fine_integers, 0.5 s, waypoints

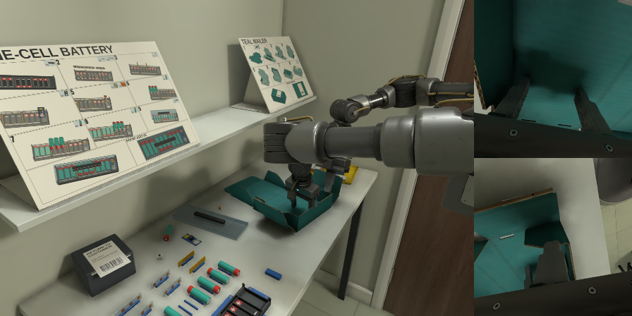R 522 -42 74, -8 26 -96, -100 -7 7, 0. L 550 62 18, 6 -24 -97, 100 8 5, 64. Base. Camera -9 839 613, 70 -59 -39, -64 -77 0
52221,-4157,7412,-21791,20434,3597,0,54965,6212,1798,19926,21385,-1975,6370,0,0,0

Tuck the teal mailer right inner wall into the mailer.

58550,-5090,9888,-21439,19782,2103,0,54960,6301,264,19910,21248,-1667,6411,-5,0,6
